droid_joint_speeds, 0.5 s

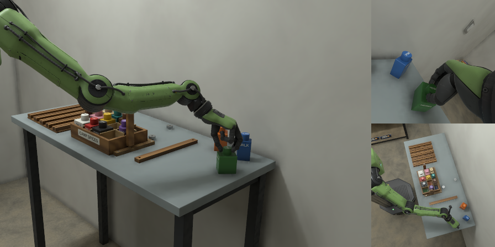R joints 32 39 53 -56 47, 574 -618 83, 9 -15 -99, 49 -85 17, 24, tips 15 26 124, 23 64 125, 6 66 125, -10 40 59. Torso joints 797. Base. Camera -416 -1297 557, 72 62 -32, 67 -75 4

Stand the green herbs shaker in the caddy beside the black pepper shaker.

[-0.03, 0.04, 0.38, -0.37, 0.00, 0.91, 0.000, 0.000, 0.000, 0.000, 0.000, 0.000, 0.000, 0.000, 0.000, 0.000, 0.002, -0.003, 0.000, 0.000, 0.000, 0.000]
